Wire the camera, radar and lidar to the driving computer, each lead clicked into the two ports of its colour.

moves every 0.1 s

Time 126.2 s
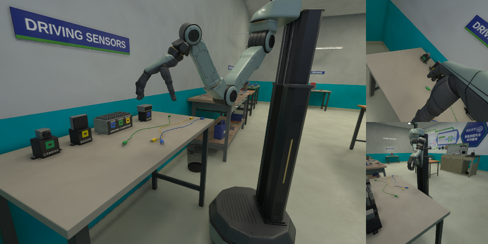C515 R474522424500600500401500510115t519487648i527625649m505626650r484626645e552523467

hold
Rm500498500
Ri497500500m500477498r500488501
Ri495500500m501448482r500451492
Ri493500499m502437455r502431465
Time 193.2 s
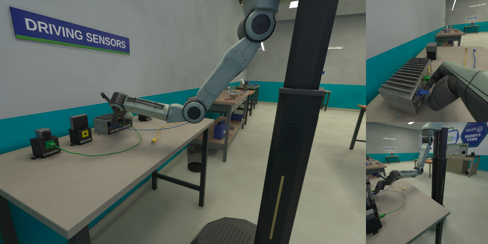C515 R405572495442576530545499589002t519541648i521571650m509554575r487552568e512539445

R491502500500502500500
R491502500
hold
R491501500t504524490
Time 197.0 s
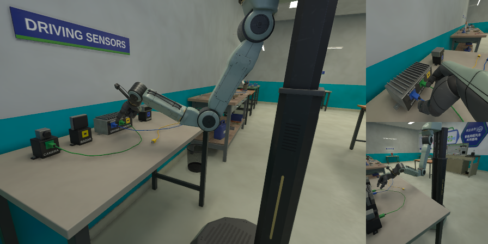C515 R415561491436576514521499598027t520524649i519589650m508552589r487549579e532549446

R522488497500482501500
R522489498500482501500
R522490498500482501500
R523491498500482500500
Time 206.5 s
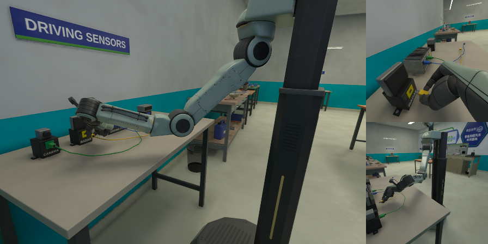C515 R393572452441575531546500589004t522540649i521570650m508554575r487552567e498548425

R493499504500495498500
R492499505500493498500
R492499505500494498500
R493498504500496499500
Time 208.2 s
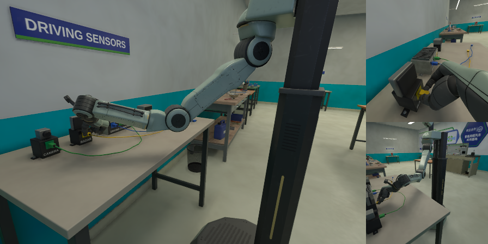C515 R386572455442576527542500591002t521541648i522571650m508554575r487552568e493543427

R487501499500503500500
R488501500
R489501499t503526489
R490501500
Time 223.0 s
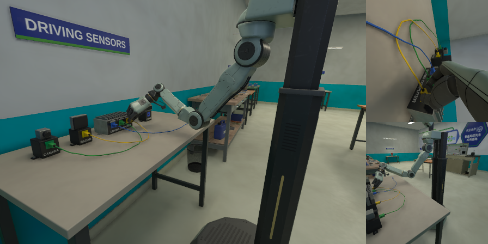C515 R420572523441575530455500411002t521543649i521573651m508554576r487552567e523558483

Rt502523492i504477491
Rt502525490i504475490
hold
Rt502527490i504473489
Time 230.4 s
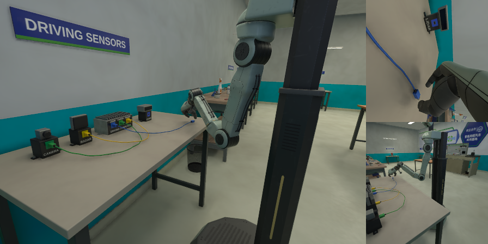C515 R518576568542574552422501563025t520526649i520587650m508552589r487549579e557576462

R502512503500501500500i500496500
R502516504t500504500i500496500
R502515503500502500500t500503500i500496500
R501512502t500503500i500495500
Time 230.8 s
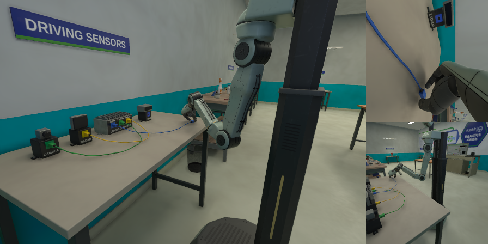C515 R519582570544575550424501565018t520530649i520583650m508552589r487549579e559577460

R500507501t500504500i500495500
Ri500495500
R500501500t499504500i500495500
Rt500504500i501494500
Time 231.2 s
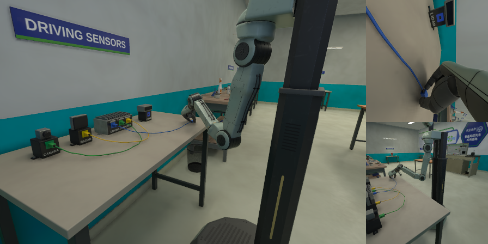C515 R519583570544574551424501565012t520534649i520578650m508552589r487549579e559577459

Rt500504500i501494500
R501501500500501500500t500504500i501493500
Rt500504500i501492499
Rt500504500i501492499
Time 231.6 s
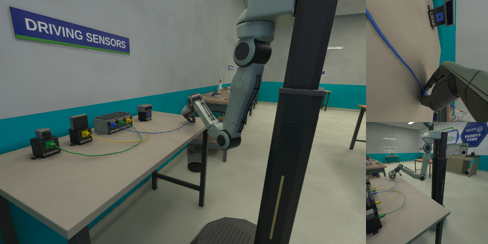C515 R519583570544574551424500565004t520539649i521572651m508552589r487549579e559577459

Rt500501500i501496499
R500501500t501509497i502488496m500500498r500500499
R500496500t502519493i504479492m500500496r500500496
R500490499500499500500t503525490i505474489
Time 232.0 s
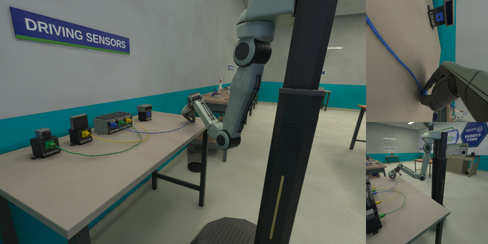C515 R519582570544574551424500565002t520540648i523570650m508552586r487549577e559577459

R497481499500494500500t502518494i503482493m500500496r500500496
R494477499500490500500t501509497i498488496m500500496r500500497
R488479498500486500500t503510497i497487495m500500496r500500497
R483485496499483500500t504514496i501485495m500500496r500501497
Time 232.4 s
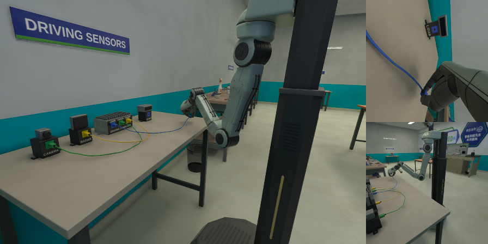C515 R515573569534574558414500551003t519540648i522570650m508552581r487549573e558576462

R480489496499482500500t504517495i503483494m500500496r500501497
R478492496500482500500t504520494i503480493r500501497
R477494496500482501500t504522492i503478491m500501497r500501497
R478496497500482501500t504524491i504476490
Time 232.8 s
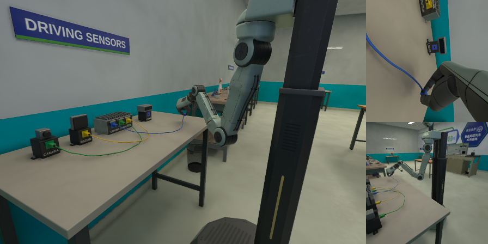C515 R504569568517574565403500526002t519540648i521570650m508553577r487550569e557575466

R478496497500483500500m500501498r500501498
R477497496499483500500r500501499
R477497496499482501500
R477497497500482501500
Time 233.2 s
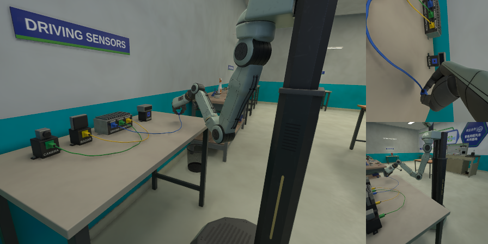C515 R493568567499574567400500499002t520541648i522570650m508554576r487551567e555574471

R478498497500482500500
R478499498499482500500
R477500498499482501500
R477500497500482501500
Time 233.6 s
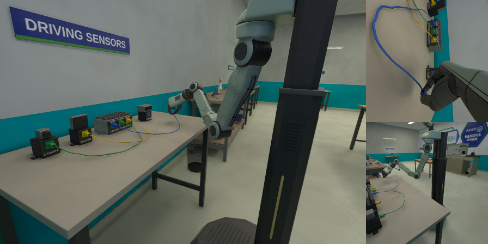C515 R484568567484575565403500475002t520541648i522570650m508554576r487551567e552571478

R477500497500482500500
R477501497499482500500
R476502498499482500500
R477503498500482500500
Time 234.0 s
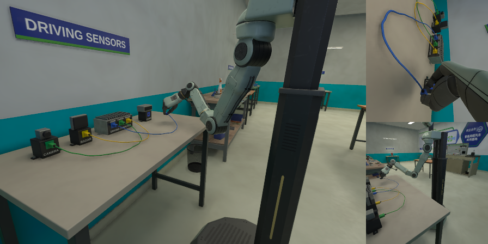C515 R471568566465575556415500447002t520541648i522570650m508554576r487551567e548567486

R477503498500482501500t505523492
R477503498500482501500
R477504499500482500500
R477504499499483500500
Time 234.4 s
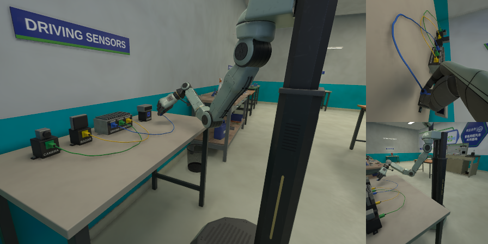C515 R460570565450574545433500426002t520541648i522570650m508554576r487551567e543561494

R478504500499484500500
R480503501500485500500
R484503502500487500500
R487502504500490500500
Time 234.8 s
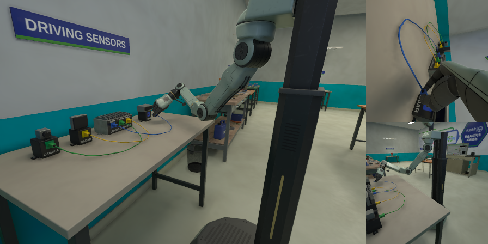C515 R452572565443575534449500414002t520541648i522570650m508554576r487551567e537552503

R491501503500494500500t504521493i503479492
R494501502500497500500t503513496i501486495m500500499
R497500501t503510497i501489496
hold
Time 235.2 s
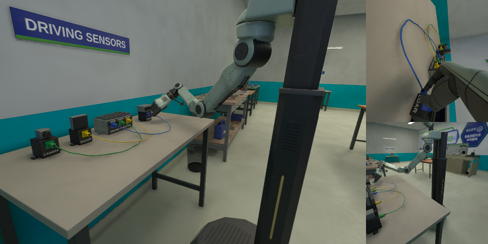C515 R449572566441575530454500411003t522540648i521571650m508554575r487551567e534548506

hold
hold
hold
R497500503
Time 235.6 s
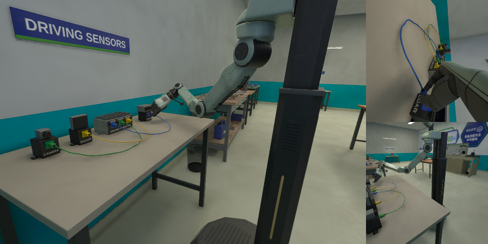C515 R449572567441575530454500411003t522540648i521571650m508554575r487551567e534548506

R494499506
R493499507500499499500
R493499507
R494499505t500511497m500500501
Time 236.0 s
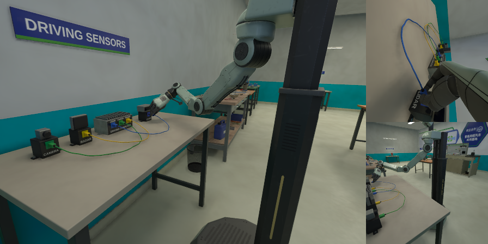C515 R446572570441575530455500411003t522540648i521571650m508554575r487551567e532545509

R495499503
R498500503
R500499504
R500499503
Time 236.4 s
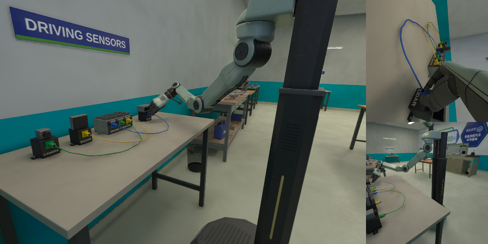C515 R445572571441575530455500411003t521540648i521571650m508554576r487551567e531543510

R497500502t501512497i502488496
R494500502t501514496i502485495
R493500503t502517495i503483494
R495500503t502519494i503480493
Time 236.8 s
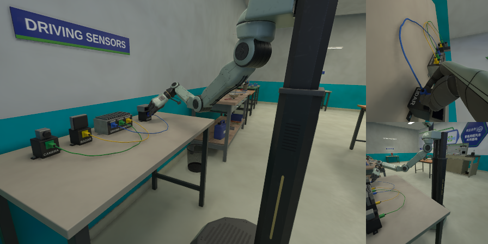C515 R444572572441575529455500411003t521540648i521571650m508554576r487551567e530541511

Rt502522492i504478491
Rt502524491i504475490
hold
Rt502525490i505474489
R495501504t502526490i505472489
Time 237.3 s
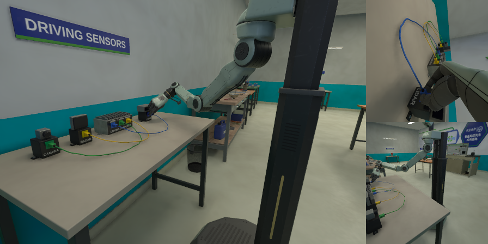C515 R444572572441575529455500411002t521541648i521571650m508554576r487551567e530541511

R492501506i505472488
R490501506t502526490
R490501506
R491502507
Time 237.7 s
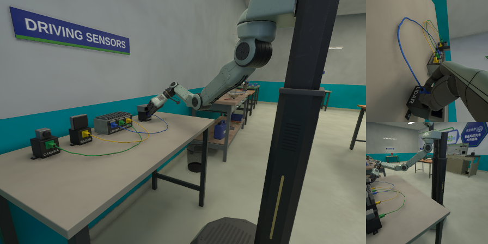C515 R442571573441576529455499410002t524542648i525571651m508554576r487551567e528539513

R490502507
hold
Rt499525490i502470487
hold
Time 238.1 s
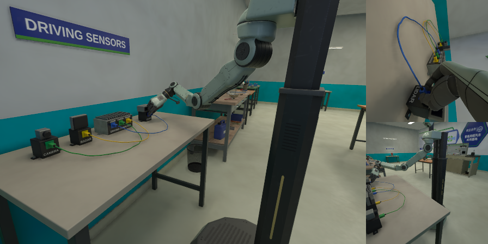C515 R442571573441576529455500410001t524542648i523571651m508554576r487551567e528538513

hold
R497501502
R502500498
R502500498
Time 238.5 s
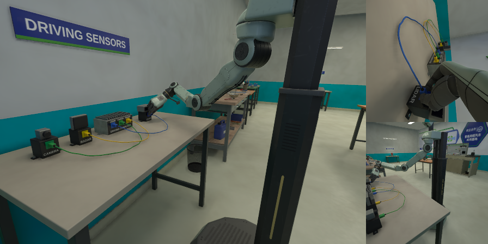C515 R442572573441575530455500411002t522542648i521571650m508554576r487551567e529539512

hold
Rt501523492i505473489
Rt500520493i504476490m500500499
Rt501523491i505473489
Rt500517494i503480492
Rt500512496i503484495r499501499
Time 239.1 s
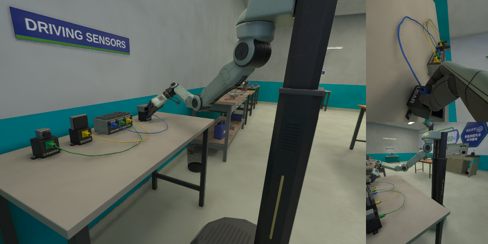C515 R442572573441575530455500411002t522541648i521571650m508554575r487551567e529540512

Rt500515495i503482493
Rt500513496i502485495r500501500
Rt500505499i501495499r501499501
R501499500t501500500i500501500
Rt500499500
Ri500500499
Rt500499500i500500499
Rt500498500i499503500
Rt499493500i499508500m500498503r500499503
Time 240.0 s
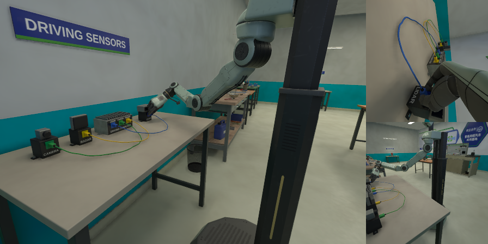C515 R442572573441575530455500411007t522538648i521574650m508554575r487551567e529540512

Rt499490500i499510500m500499505r500499506
Rt498488500i499510499m500499510r500499506
Rt498491501i499507500m500501506r500499507
Rt499495500m500500503r500499506
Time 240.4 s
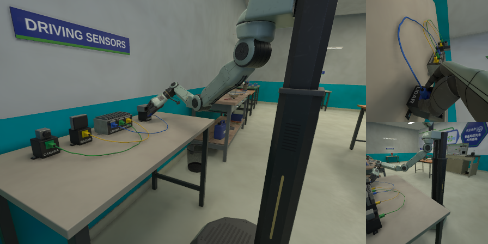C515 R442571573441575530455500411025t520526649i520586650m508552584r487550575e529540512

Rm500500503
Rm500500503r500499502
Rm500500503
Rm500500503
R500499500
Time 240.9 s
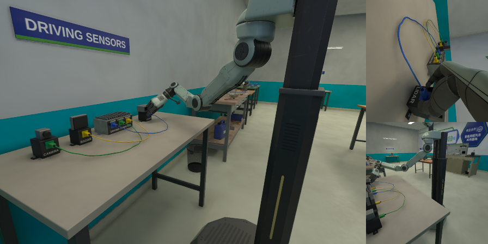C515 R442571573441575530455500411027t520524648i519588650m508552588r487548579e529540512

R503496499
R506491497
R512483495
R518475493
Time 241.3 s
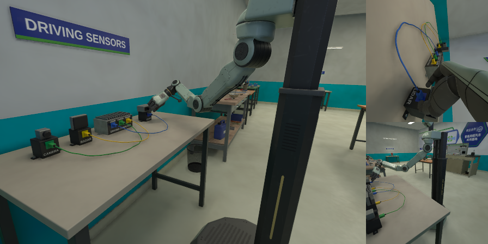C515 R446566571441575530455500411027t520524648i519588650m508552589r487548579e530542511

R523470490
R525467489
R524467489
R522471490
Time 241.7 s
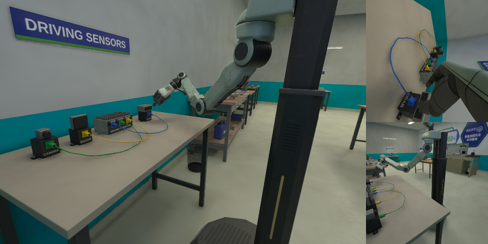C515 R456552566441575530455500411027t520524648i519588650m508552589r487548579e535545510

R519476492
R515481494
R510487496
R505493497
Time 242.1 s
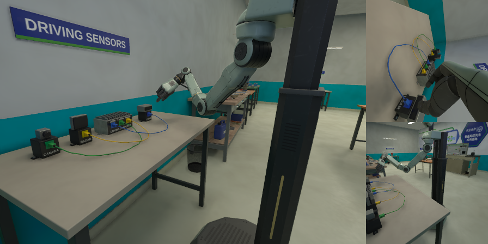C515 R462544563441575530455500411027t520524648i519588650m508552589r487548579e537546510

R502497499
hold
hold
hold
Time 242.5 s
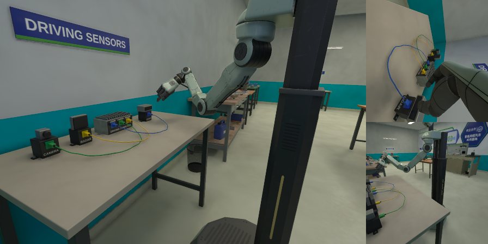C515 R463544563441575530455500411027t520524648i519588650m508552589r487548579e537546511

hold
hold
hold
hold
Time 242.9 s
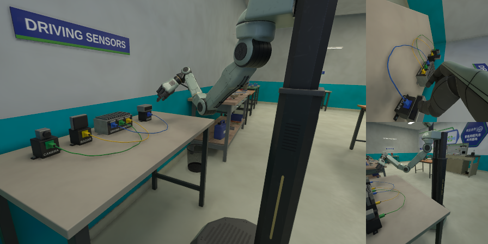C515 R462544563441575530455500411027t520524648i519588650m508552589r487548579e537546511

done
